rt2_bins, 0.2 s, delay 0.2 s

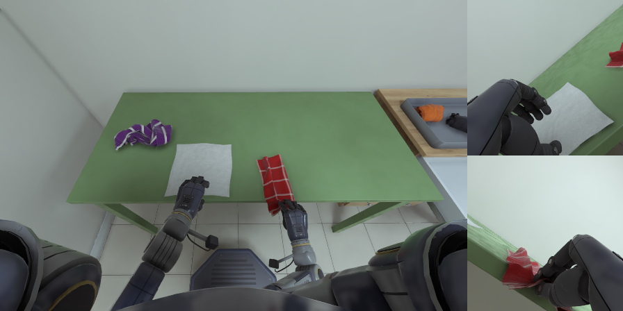R 331 -187 809, 81 10 -57, 57 7 82, 0, tips 13 39 125, 22 50 125, 4 51 126, -13 47 121, -28 49 109. L 339 103 903, 45 -10 -89, -87 18 -47, 39, tips 15 -20 124, 21 -74 126, 4 -74 126, -12 -74 121, -28 -76 109. Base. Head 0 56. Camera 102 1 1491, 56 0 -83, 0 -100 0

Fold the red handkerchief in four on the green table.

0 132 128 141 127 148 135 255 128 128 128 128 128 128 128 128 128 128 128 128 128 128 128 128 128 128 128 128 128 152 128 128 128 128 128 128 128 128 128 128 128 128 128 128 128 128 128 128 128 128
